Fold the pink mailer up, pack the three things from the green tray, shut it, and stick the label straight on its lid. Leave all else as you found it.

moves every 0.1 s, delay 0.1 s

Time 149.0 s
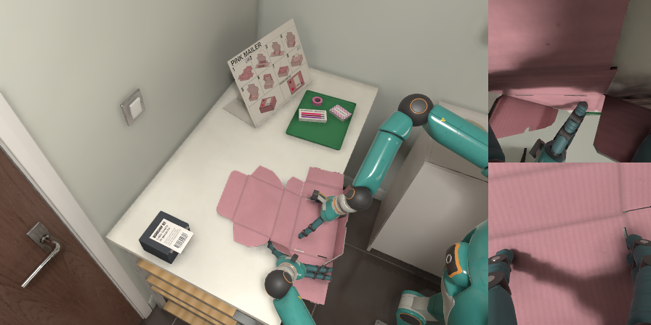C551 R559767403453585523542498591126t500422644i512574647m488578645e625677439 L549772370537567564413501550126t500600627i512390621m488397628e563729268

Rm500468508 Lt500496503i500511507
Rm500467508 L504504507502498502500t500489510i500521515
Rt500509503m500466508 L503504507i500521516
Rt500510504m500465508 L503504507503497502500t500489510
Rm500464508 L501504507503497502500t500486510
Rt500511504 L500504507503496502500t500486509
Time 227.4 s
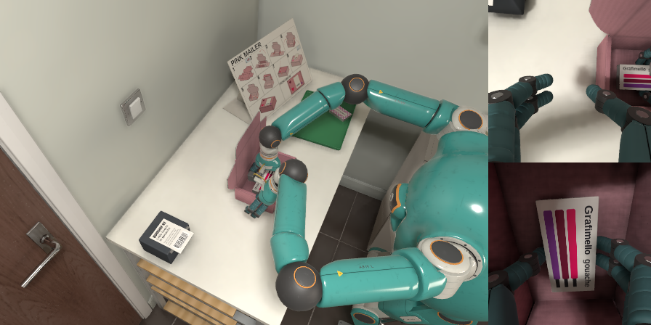C551 R524766439500600500409500542054t500466645i512536646m488536646e589681466 L513737398462591518543500590040t500529645i512472647m488472647e531678313

hold
R500502500500500499500
hold
R501502500
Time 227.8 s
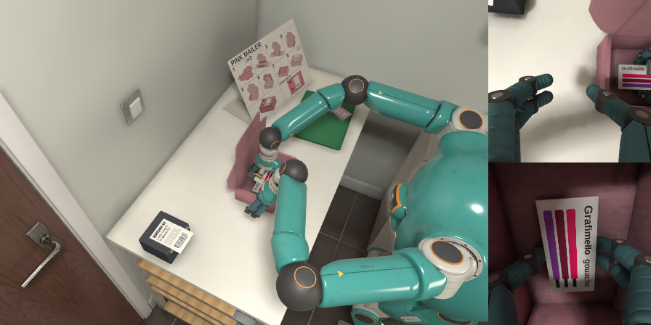C551 R523767439500600500409500542054t500465645i512536646m488536646e589682466 L513737398462591518543500590040t500529645i512472647m488472647e531678313

Rt500506499i500495500m500494500
Rt500502500i500498500m500498500
Rt500499500i500501500m500501500
Rt500498500i500502500m500502500
Rt500497500i500504500m500504500
Rt500496500i500505500m500505500
Rt500490500i500510500m500510500
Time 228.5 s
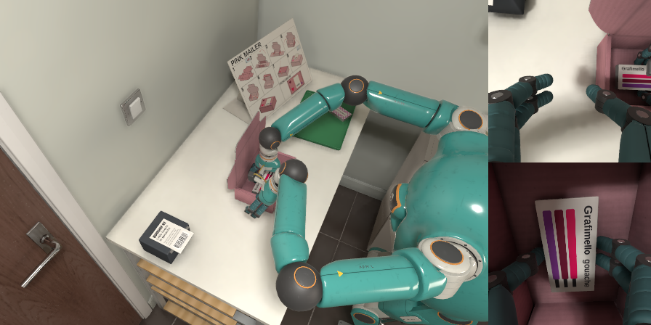C551 R523767439500600500409500542058t500462645i512538646m488538646e589682466 L513738398462591518543500590040t500529645i512472647m488472647e531678313

Rt500489500i500511501m500511501
Rt500489500i500511501m500511501
Ri500508500m500509500
Rt500495500i500506500
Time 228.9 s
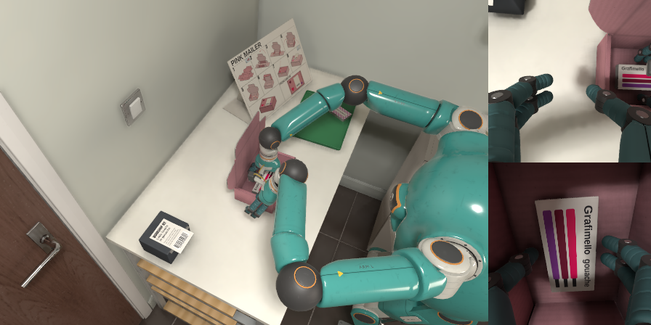C551 R523767439499600500409500542078t500452646i512547647m488547647e589682466 L513737398462591518543500590040t500529645i512472647m488472647e531678313

R501498500t500501500i500499500m500499500
R501491500t500507500i500494500m500493500
R500479500t500512499i500491500m500489500
R500469500t500511499i500492500
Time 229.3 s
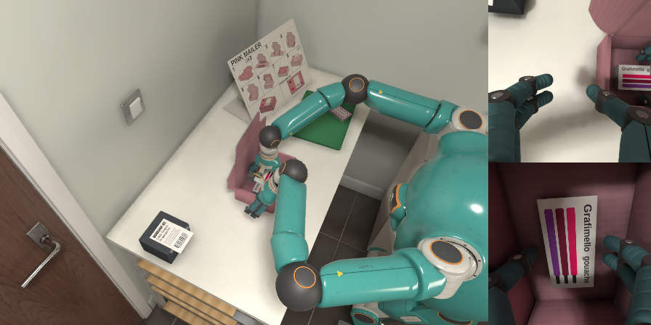C551 R524764439500600500409500542076t500454646i512546647m488546646e589681466 L513738398462591518543500590040t500529645i512472647m488472647e531678313

R502464499t500498500i500501500m500501500
R505465501i500503500m500503500e507476504
R511471511
R518479525
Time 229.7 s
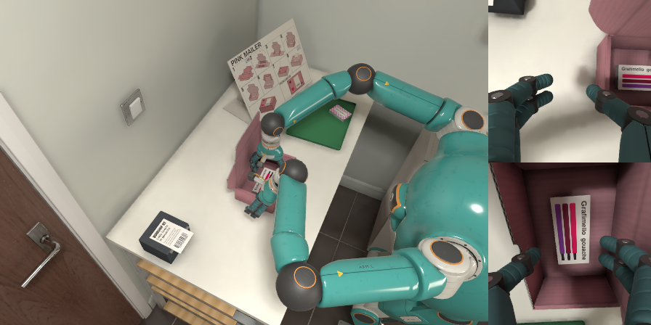C551 R525751439500600500409500542070t500457645i512544647m488543646e591672468 L513737398462591518543500590040t500529645i512472647m488472647e531678313

R524489538
R527495547
R528498551e531492534
R528498551
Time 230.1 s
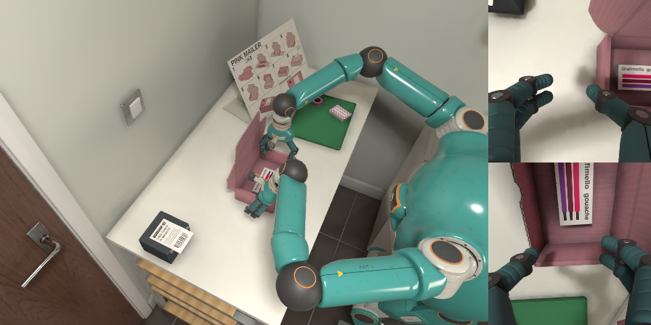C551 R535745457500600500409500542073t500454646i512545647m488544646e601666481 L513738398462591518543500590040t500529645i512472647m488472647e531678313

R527497551
R528498551500502499500
R530498547500509500500
R533499542500519500500e535494521
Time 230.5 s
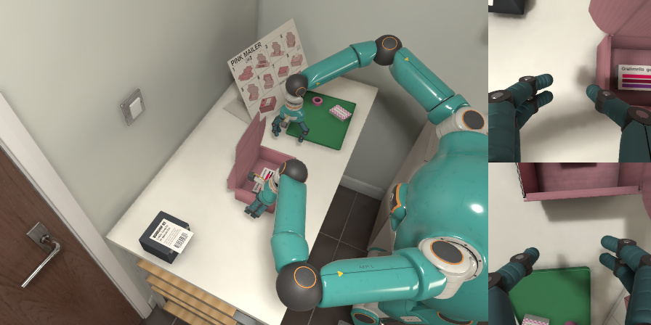C551 R547744479500600499411500545073t500454646i512545647m488544646e615665494 L513738398462591518543500590040t500529645i512472647m488472647e532678313

R537500537500529499500e536492516
R538500533500535499500
R539501533501538500500
R539502533500538500500
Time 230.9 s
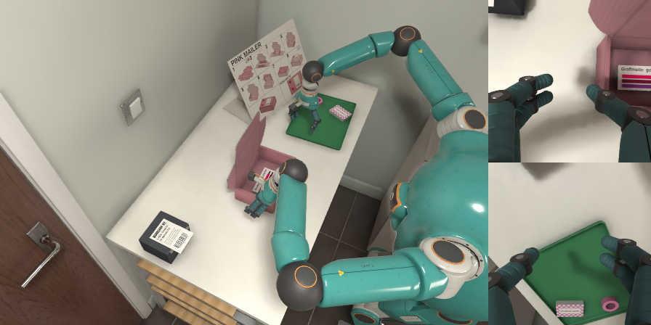C551 R562744495500600500438500579073t500454646i512545647m488544646e631662502 L513737398462591518543500590040t500529645i512472647m488472647e532677313

R539500533500538500500
R539501532500538499500
R539501532500538499500e536499505
R539501533500538499500e536499503
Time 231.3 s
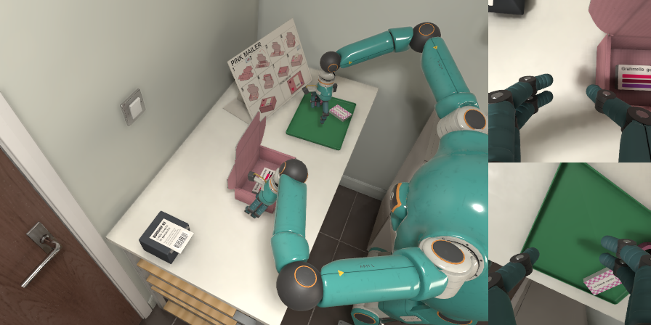C551 R577744507500600500483500599073t500454646i512545647m488544646e648662508 L513737398462591518543500590040t500529645i512472647m488472647e532678313

R539501533500538500500
R539499533501538500500
R540501533500538499500
R537503532500537499500
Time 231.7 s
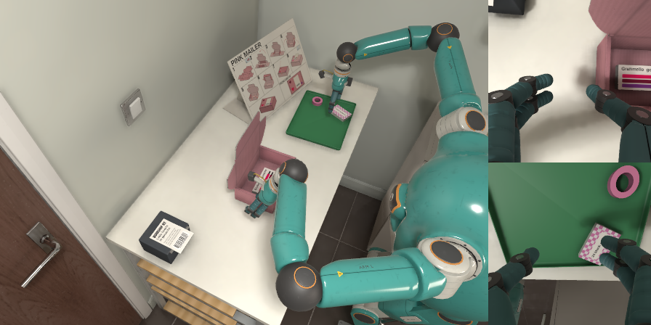C551 R595744524500600500545500589073t500454646i512545647m488544646e664663509 L513737398462591518543500590040t500529645i512472647m488472647e531678312

R529510525500529499500
R520517516501519499500
R510520508501509500500
R503519503500503500500
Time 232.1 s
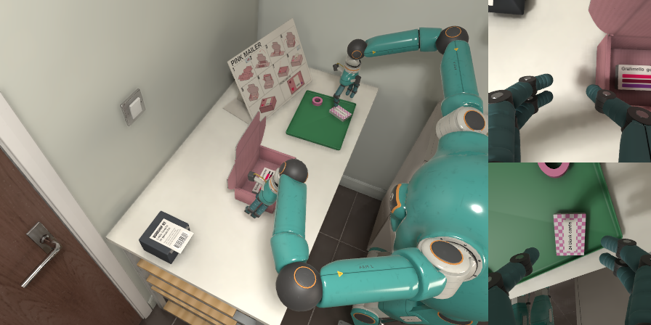C551 R606750533500600500575500566073t500454646i512545647m488544646e673666509 L513737398462591518543500590040t500529645i512472647m488472647e531678313

R499511500
R499504500
hold
hold
R499506500
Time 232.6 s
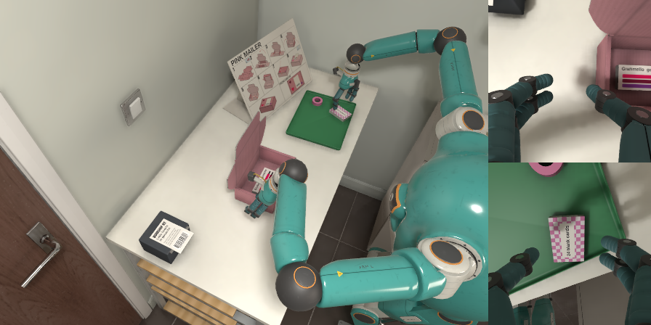C551 R606754534500600500576500565073t500454646i512545647m488544646e672667510 L513737398462591518543500590040t500529645i512472647m488472647e531678313

R498513500
R498519500500501500500
R498521500
R499520500
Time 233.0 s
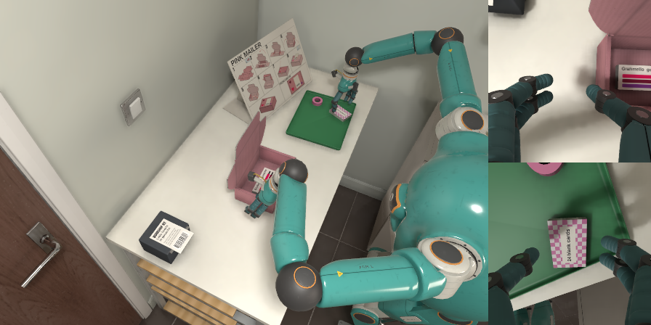C551 R606758534500600500576500565073t500454646i512545647m488544646e669668510 L513737398462591518543500590040t500529645i512472647m488472647e531678313

R500517500
R500513500
R500509500
R500504500
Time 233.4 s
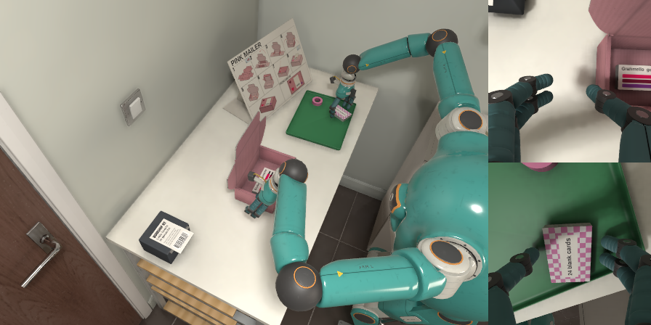C551 R606766534500600500576500565073t500454646i512545647m488544646e666670511 L513737398462591518543500590040t500529645i512472647m488472647e531678313

hold
hold
Rt500504500i500495500m500495500
R500500500t500512500i500488500m500488500
Rt500512500i500488500m500488500
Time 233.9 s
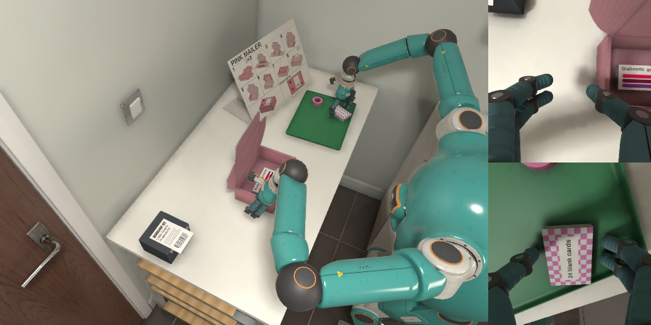C551 R606767534500600500576500565073t500455646i512545646m488544646e666670511 L513738398462591518543500590040t500529645i512472647m488472647e531678313

R500499500t500512500i500488500m500488500
Rt500512500i500488500m500488500
Rt500500499i500488500m500501500
Rt500503499i500499500m500498500
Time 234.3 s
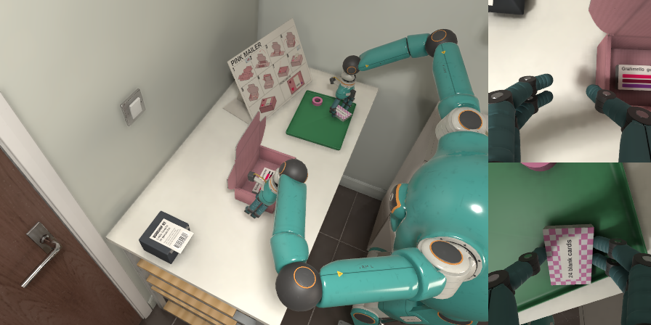C551 R606766534500600500576500565052t500465646i512534646m488534646e666670511 L513738398462591518543500590040t500529645i512472647m488472647e531678313

Rt500507498i500498499m500496499
Rt500512498i500497499m500494499
R500497500
R500488500i500493499m500492499
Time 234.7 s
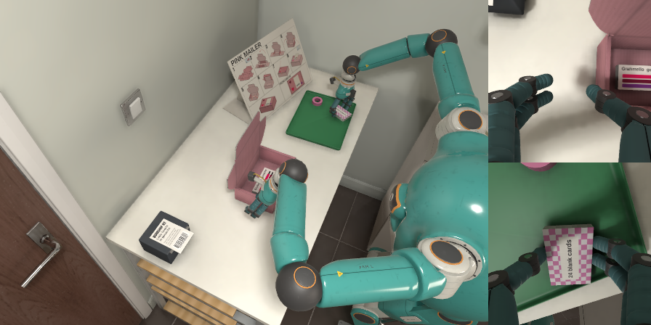C551 R606766534500600500576500565051t500466645i512534647m488533647e666670511 L513737398462591518543500590040t500529645i512472647m488472647e531678313

R499478500
R499469500500501500500
R497463498500502500500
R487467489500508500500
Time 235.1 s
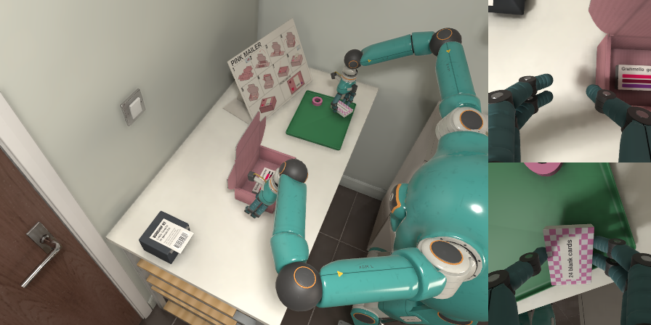C551 R605758534500600500577500564050t500466645i512534647m488533647e670668510 L513737398462591518543500590040t500529645i512472647m488472647e531678313

R474476479500515500500
R463484471500521499500
R457489466500524499500
R455491464500526500500
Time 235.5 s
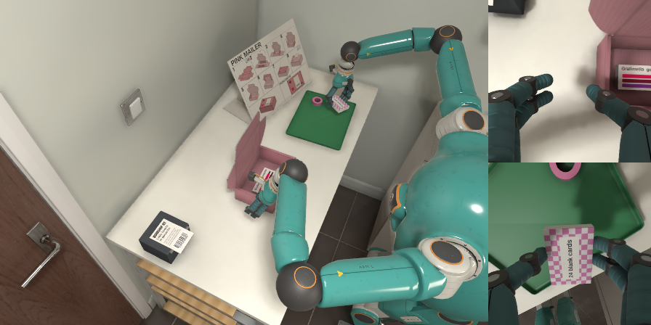C551 R596747526500600500588500548050t500466645i512533647m488533647e666666510 L513737398462591518543500590040t500529645i512472647m488472647e531678313

R455492463500526500500e458489494
R455494463500527500500
R454496463500527501500
R454498463500527500500
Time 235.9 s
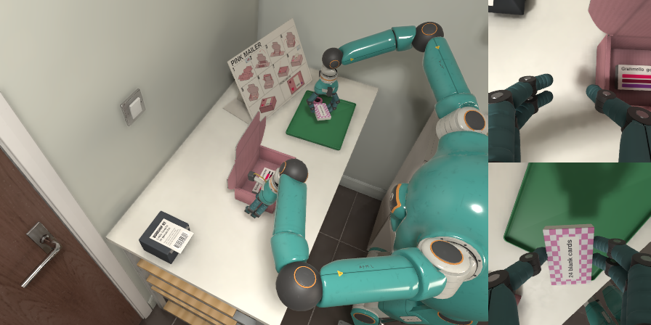C551 R577743510500600500599500512050t500466645i512533647m488533647e648662507 L513737398462591518543500590040t500529645i512472647m488472647e531678313

R454498463500527500500
R455499462500526501500e454494479
R457500461500524501500
R463500458500516500500
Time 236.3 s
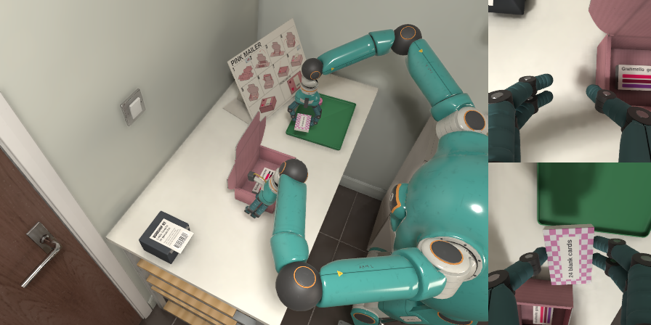C551 R560742495500600500597500477050t500466645i512533647m488533647e628660500 L513738398462591518543500590040t500529645i512472647m488472647e531678313

R469502455500508500500
R473502453
R475502452
R475502452
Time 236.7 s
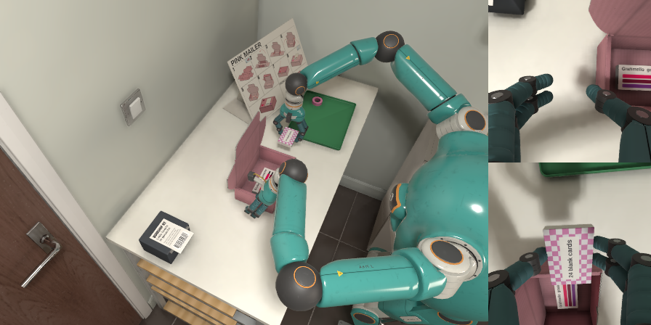C551 R544743474500600500591500458050t500466645i512533647m488533647e613660490 L513738398462591518543500590040t500529645i512472647m488472647e531678313

R475502452e471502470
R475502451e471502466
R476502453
R480502461
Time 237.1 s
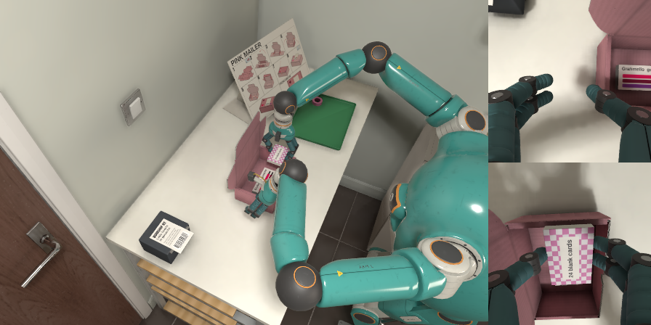C551 R533744453500600500591500458050t500466645i512533647m488533647e600661477 L513738398462591518543500590040t500529645i512472647m488472647e531678313

R486502472
R492501485
R497500495
hold
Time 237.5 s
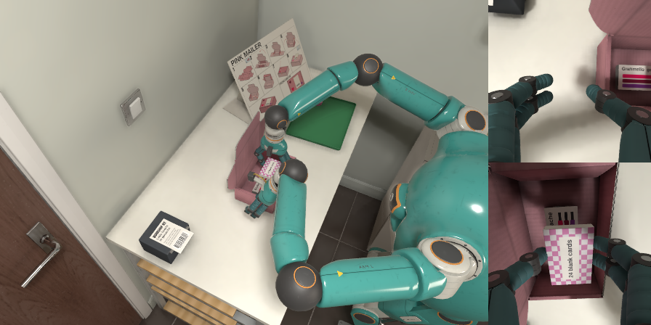C551 R527745440500600500591500458050t500466645i512533647m488533647e593664467 L513738398462591518543500590040t500529645i512472647m488472647e531678313

hold
R498504501
R496508501
R495514502
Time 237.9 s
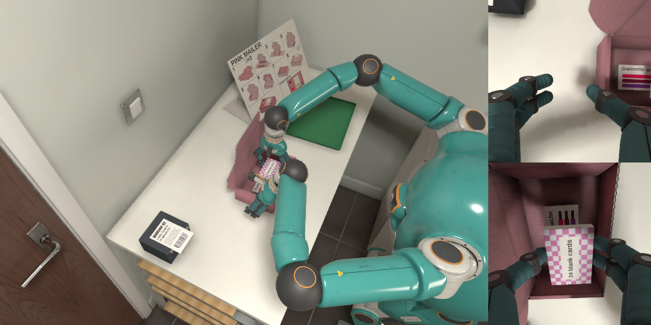C551 R527745440500600500591500458050t500466645i512533647m488533647e593664467 L513737398462591518543500590040t500529645i512472647m488472647e531678313

R494517503
R497522502
R498523501
R500523500
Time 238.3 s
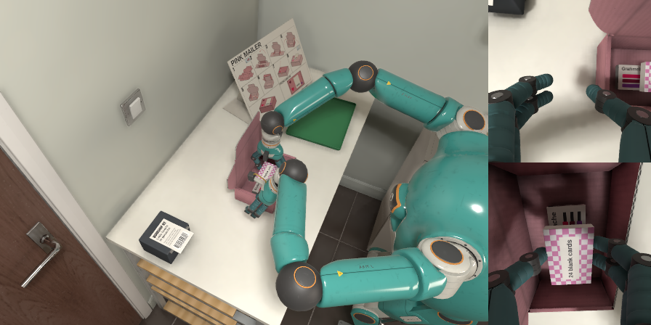C551 R525752441500600500591500458050t500466645i512533647m488533647e591669466 L513738398462591518543500590040t500529645i512472647m488472647e531678313

R500520500
R500515500
R500510500
R500507500
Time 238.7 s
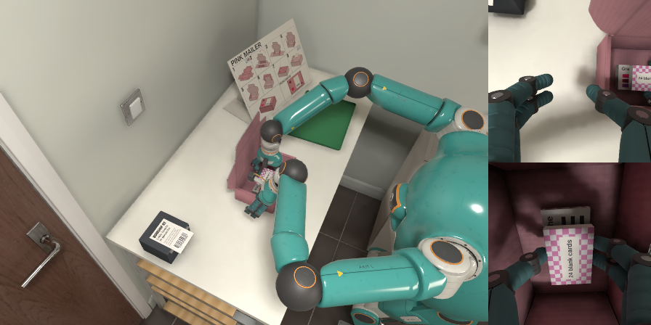C551 R525761441500600500591500458050t500466645i512533647m488533647e589674465 L513738398462591518543500590040t500529645i512472647m488472647e531678313

R500505500
hold
hold
hold
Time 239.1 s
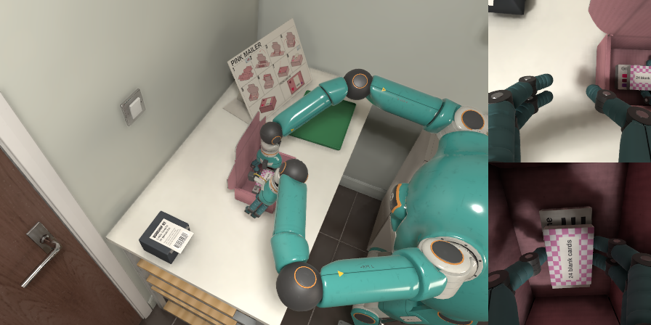C551 R524763441500600500591500458050t500466645i512533647m488533647e589676465 L513737398462591518543500590040t500529645i512472647m488472647e531678313

R501503500t500505499i500496499m500496499
Rt500500501i500500501m500500501
Rt500499500i500502500m500502500
Rt500497500i500503500m500503500
Rt500496500i500504500m500504500
Rt500492500i500508500m500508500
Rt500491500
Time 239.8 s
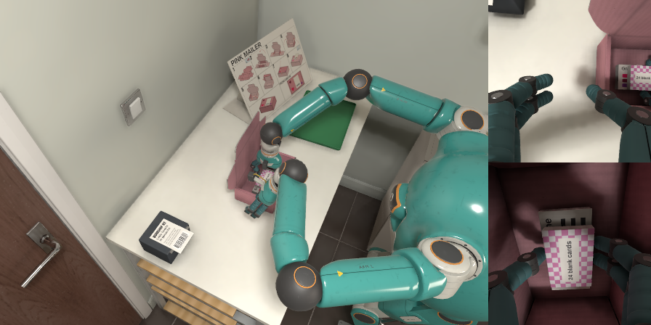C551 R525763441500600500591500458055t500463646i512536647m488536647e589676465 L513738398462591518543500590040t500529645i512472647m488472647e531678313

Rt500492500i500505500
Rt500497500
Rt500501500
R500496500
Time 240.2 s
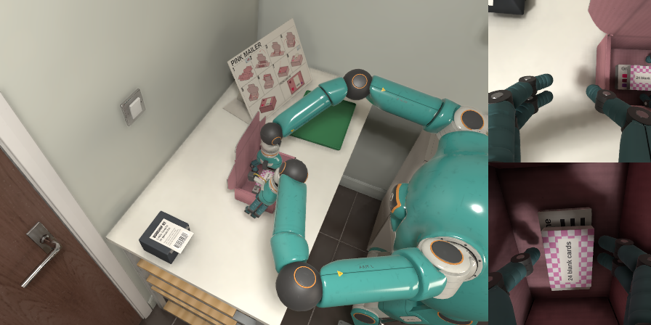C551 R525763441500600500591500458070t500455646i512542647m488542647e589676465 L513737398462591518543500590040t500529645i512472647m488472647e531678313

R500491500t500501500
R500482500
R501473500
R504467502
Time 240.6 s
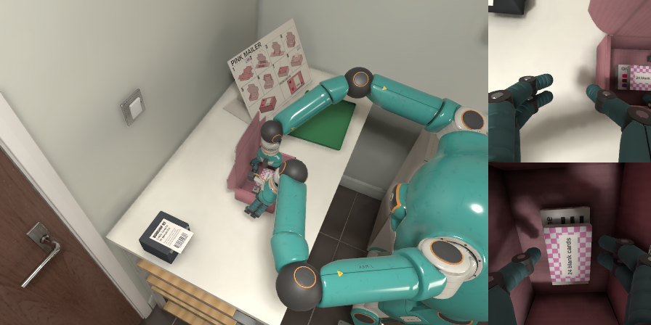C551 R525759441500600500591500458069t500456646i512542647m488542647e590673466 L513737398462591518543500590040t500529645i512472647m488472647e531678313

R509467507
R516475520
R523486537e524483529
R526494549e527488533
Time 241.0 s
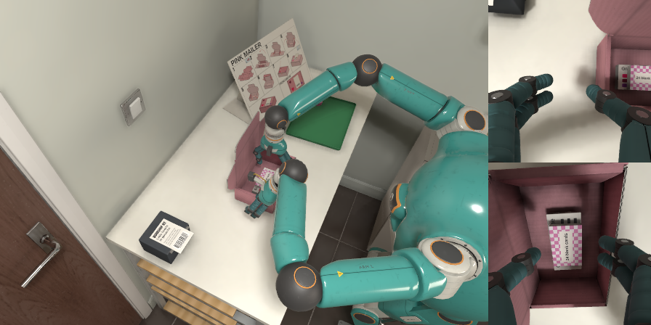C551 R528746445500600500591500458069t500456646i512542647m488542647e595665471 L513737398462591518543500590040t500529645i512472647m488472647e531678313

R527497553e531491534
R528498554
R527495554
R528498554500498499500
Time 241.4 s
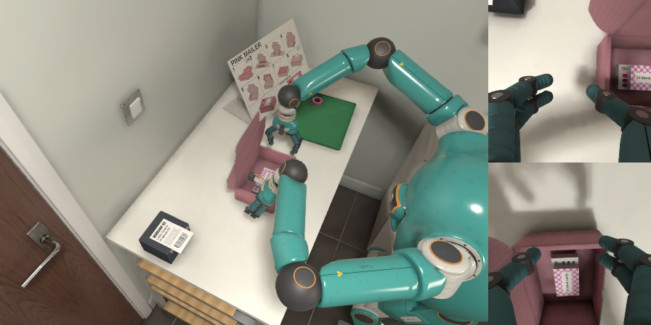C551 R539744467499600500591501458069t500456646i512542647m488542647e608660486 L513737398462591518543500590040t500529645i512472647m488472647e531678313

R528499553500496499500
R528500553500493500500
R529501552500490500500
R529501552500489500500e531503517
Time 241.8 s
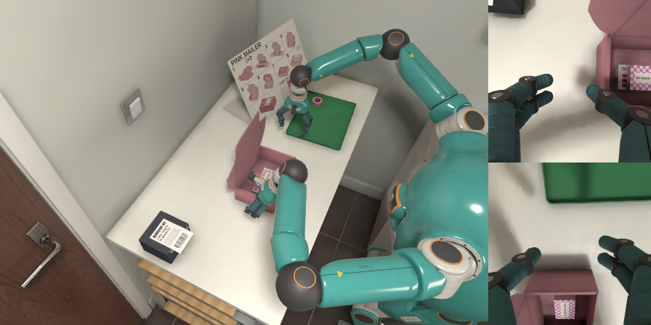C551 R551744490500600500593500464069t500456646i512542647m488542647e622661497 L513738398462591518543500590040t500529645i512472647m488472647e531678313

R528501551500488500500e526504514
R528501551501488500500e526504512
R529502552501488499500
R529500552500488500500
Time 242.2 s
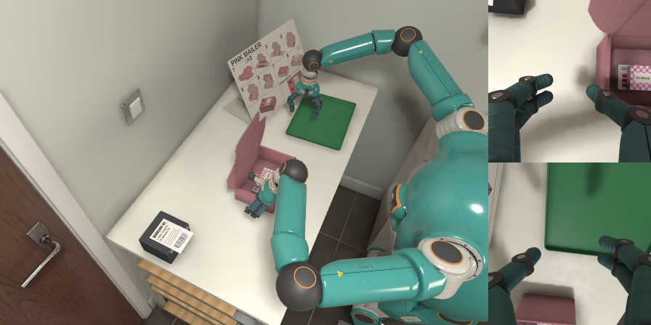C551 R561744509500600499598500478069t500456646i512542647m488542647e634663504 L513737398462591518543500590040t500529645i512472647m488472647e531678313

R529502552500488500500
R529501552500488500500
R529501551501489500500
R525505545501490500500
